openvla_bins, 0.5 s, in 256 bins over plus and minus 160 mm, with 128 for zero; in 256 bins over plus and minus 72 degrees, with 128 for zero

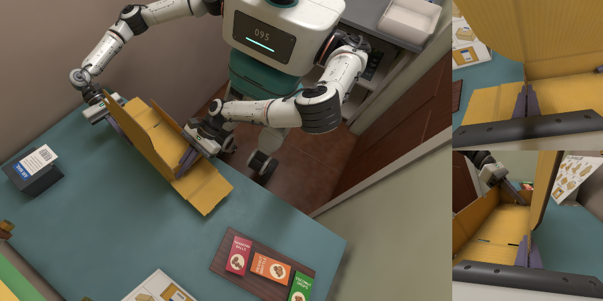R -339 -33 822, 57 79 21, -70 61 -38, 2. L -161 77 776, -57 77 29, -71 -64 29, 2. Base. Camera 794, 6 -48 -88

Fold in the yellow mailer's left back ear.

129 127 126 128 127 128 122 128 126 126 128 128 128 0 128 128 128
